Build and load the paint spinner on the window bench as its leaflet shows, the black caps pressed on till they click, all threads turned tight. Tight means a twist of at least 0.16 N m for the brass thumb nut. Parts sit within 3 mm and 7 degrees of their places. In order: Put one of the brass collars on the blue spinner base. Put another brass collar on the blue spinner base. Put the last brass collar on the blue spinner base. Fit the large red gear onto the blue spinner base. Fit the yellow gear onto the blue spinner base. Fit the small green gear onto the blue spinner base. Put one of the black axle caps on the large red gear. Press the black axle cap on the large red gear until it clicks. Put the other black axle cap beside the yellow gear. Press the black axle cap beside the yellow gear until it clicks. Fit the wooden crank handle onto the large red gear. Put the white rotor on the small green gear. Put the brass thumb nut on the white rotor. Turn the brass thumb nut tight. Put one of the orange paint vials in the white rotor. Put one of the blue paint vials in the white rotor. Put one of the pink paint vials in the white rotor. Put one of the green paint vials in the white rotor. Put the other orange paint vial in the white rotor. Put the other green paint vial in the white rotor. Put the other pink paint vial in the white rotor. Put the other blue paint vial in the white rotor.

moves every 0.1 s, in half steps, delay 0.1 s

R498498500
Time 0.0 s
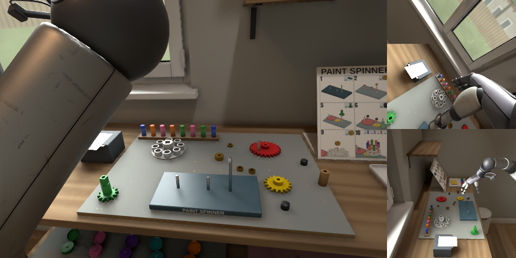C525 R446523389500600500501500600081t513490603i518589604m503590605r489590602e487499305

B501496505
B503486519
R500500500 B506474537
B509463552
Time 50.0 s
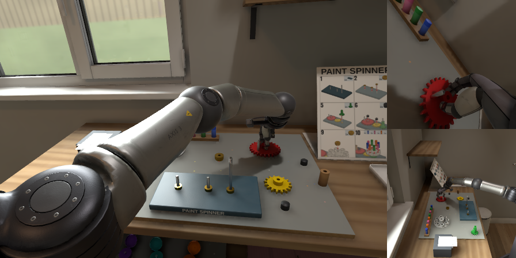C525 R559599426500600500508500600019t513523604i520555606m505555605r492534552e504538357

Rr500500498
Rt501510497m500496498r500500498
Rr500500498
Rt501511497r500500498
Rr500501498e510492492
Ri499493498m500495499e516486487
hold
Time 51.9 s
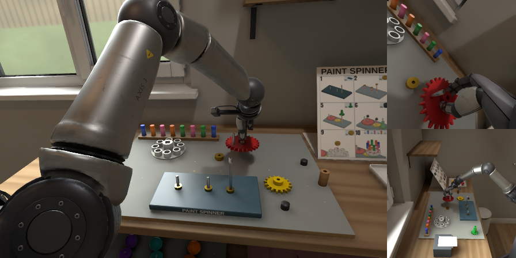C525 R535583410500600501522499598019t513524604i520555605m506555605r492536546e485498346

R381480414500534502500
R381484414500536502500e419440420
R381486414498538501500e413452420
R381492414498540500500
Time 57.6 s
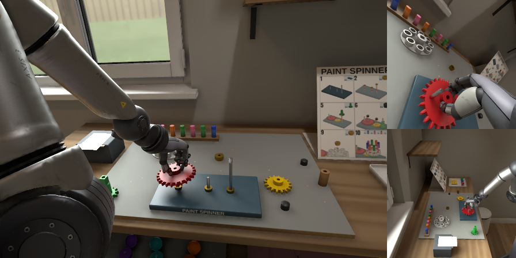C525 R487585377503600504570495571018t513523603i520554605m505553604r492536546e443485323

hold
hold
hold
hold
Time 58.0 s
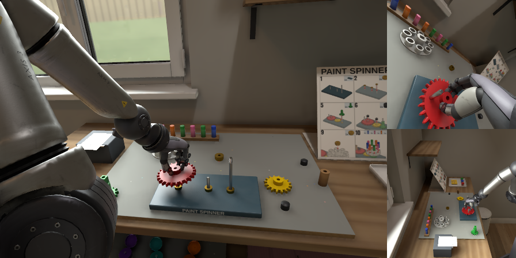C525 R488585378503600504570496571018t513522604i519553605m505552604r492536546e443485322

R501504502
R500502500
R500500500
R498498500
R498496500
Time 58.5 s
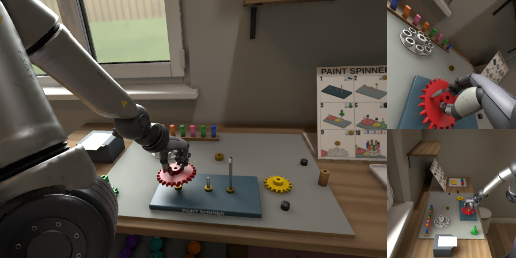C525 R488585378503600504570496571018t512522604i519553605m505552604r492536546e443485322

R498490500
R498484500
R498484500
hold
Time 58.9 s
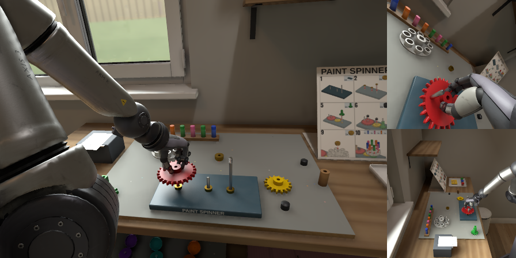C525 R488584378503600504570495571018t512523604i519554605m505553605r492536546e442485321

hold
hold
hold
Rt502513497m500495497
hold
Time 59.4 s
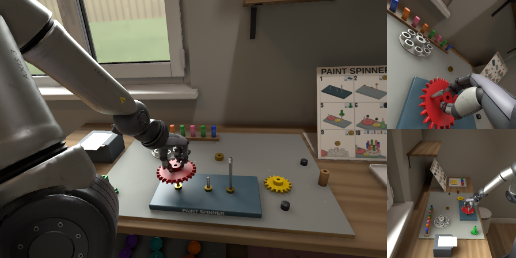C525 R488583378503600504570495571018t512523604i519554605m505553605r492536546e441485320

R500498498
hold
hold
hold
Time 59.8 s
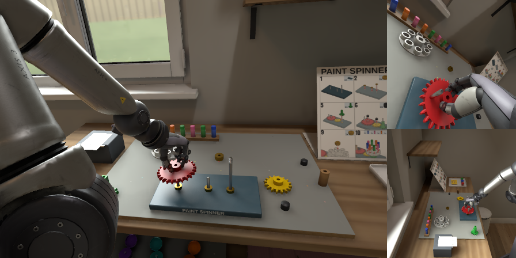C525 R488583378503600504570495571018t513523604i520554605m505553604r492536546e441485320

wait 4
R501504496502498509500
R502508492502496515500
R502512492
R501512494502498509500
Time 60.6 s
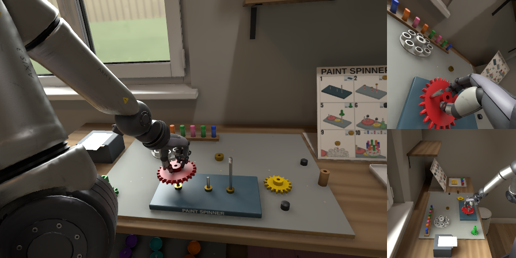C525 R488584378500600504570497572018t513523604i520554605m505553604r492536546e446483320

R499510498
R496510499
R498514500
R500518500
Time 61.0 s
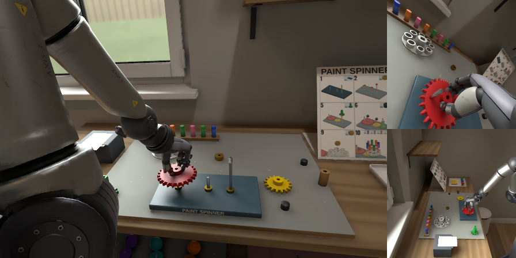C525 R488586377496600505569499572018t513523604i520554605m505553604r492536546e452482321

R500520500
R498522500
R498522501
R498520500
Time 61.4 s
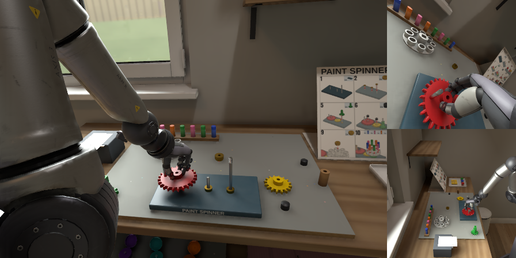C525 R488589377496600505569499572018t513523604i519554605m505553604r492536546e454482324

R498520500
R498518500
R498514500
hold
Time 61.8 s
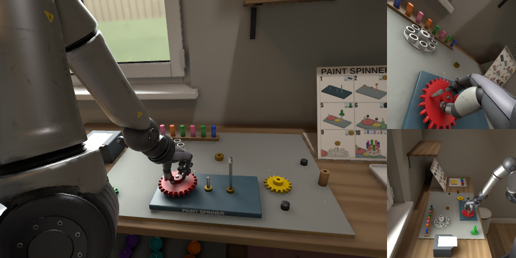C525 R488592377496600505569499572018t513523604i519554605m505553604r492536546e455484327

hold
hold
Rt501510498i500495499m500496499
Rt500503500i500498500m500499500
Rt500499500i500501500m500501500
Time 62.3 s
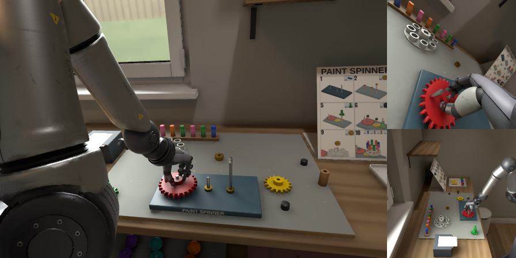C525 R488593377496600505569499572018t513523604i520554605m505553604r492536546e456484328

Rt500498500i499502500m500502500
Rt500497500i500504500m500503500
Rt500496500i500504500m500504500
Rt500494500i500507500m500505501r500499504
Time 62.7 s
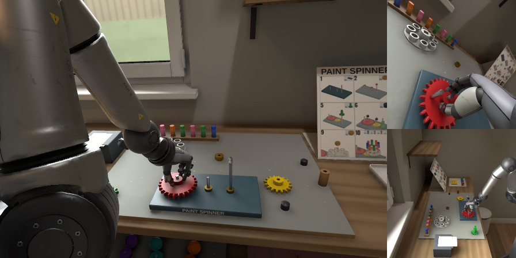C525 R488593377496600505569499572024t512521604i519557606m505556604r492536546e456484328

Rt500494500i500506500m500505501
Ri500505500m501504501r500499504
Rt500496500i500501500r500499505
Ri500499500m501503501
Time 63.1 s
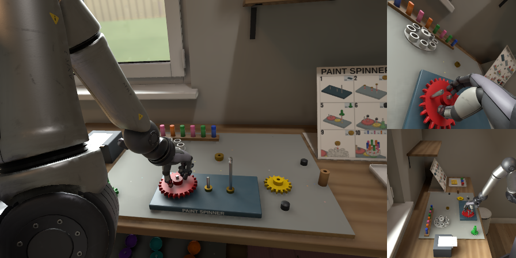C525 R488593377496600505569499572034t512515604i520564606m505560605r492535551e456484328

Rt501499500m500503501r500499504
Rm500504501
hold
Rt500501501
Rt500502500m500502500
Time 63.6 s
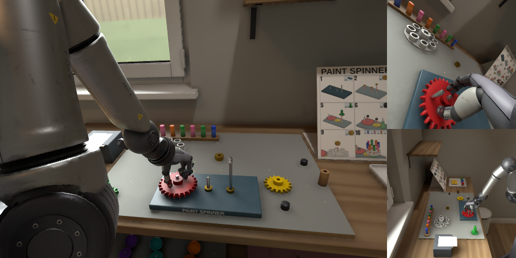C525 R488593377496600505569499572036t513514604i520562606m505562605r492534555e456484328

Rt500505500i500497500m500498500
R500498500t500508499i500496499m500496499r500500499
R500480502t500505499i500498499m500498499
R500456500t500499500i500502500m500501500r499500500
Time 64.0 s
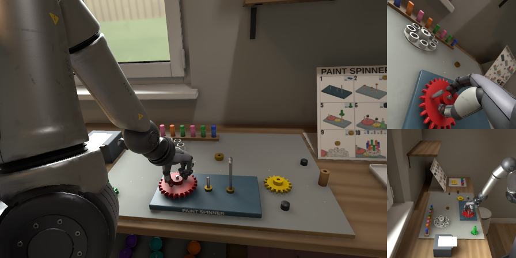C525 R488593377496600505569499572028t513519604i519559605m505560605r492534555e456484328

R506426500500498500500t500495501i500505501m500504501r500500501
R515408500500496500500m500504501
R525416500500494500500t500497500i500502500
R533436500499492498500
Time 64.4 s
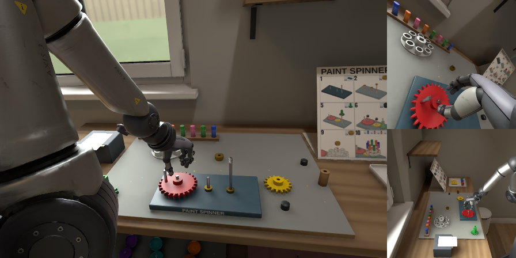C525 R489584377495600505568499573035t513516605i520563606m505563605r492534555e453481320

R535456499497492497500
R537466499499492498500e510492484
R537466499498492500500e502496490
R552464499500488500500e509496498
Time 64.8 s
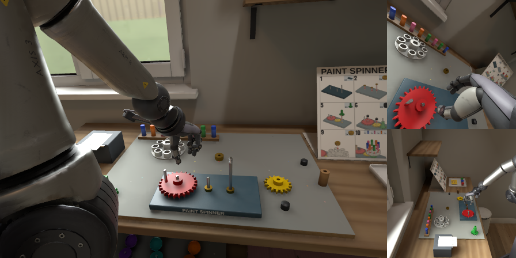C525 R495575377496600503565500576037t513515604i520564605m505564605r492534556e454479313

R582460502500480498500e533494506
R609466503499474496500e564494514
R630476502499472496500e589498522
R638488500497472495500e599506533
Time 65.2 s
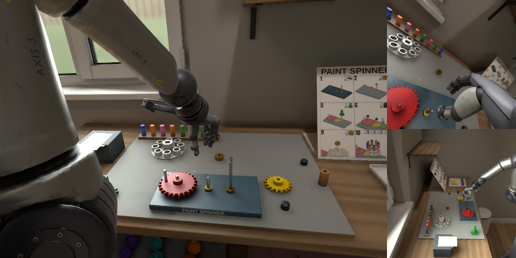C525 R505570377496600503559500581037t513515604i520564605m505564605r492534556e458478313

R643502499497474495500e599516548
R641516498497476495500e596526561
R638528500497478495500e593538573
R632542500499480496500e589552580
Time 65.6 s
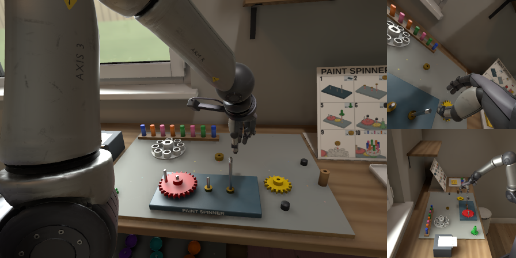C525 R530570377497600501545500589037t513515604i520564605m505564605r492534556e474480320

R626558499499482496500e588566586
R610572499499486496500e580576584
R589580498501490496500e578572565
R563580497501492496500
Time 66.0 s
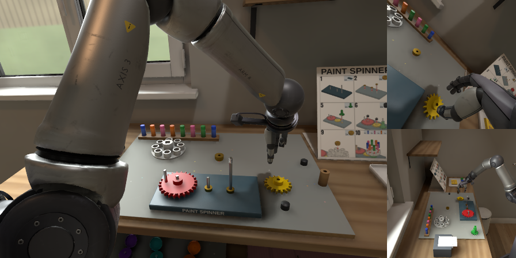C525 R548578377498600500537501593037t513515604i520564605m505564605r492534556e487489333

R537570499
R519554499
R506534500
hold
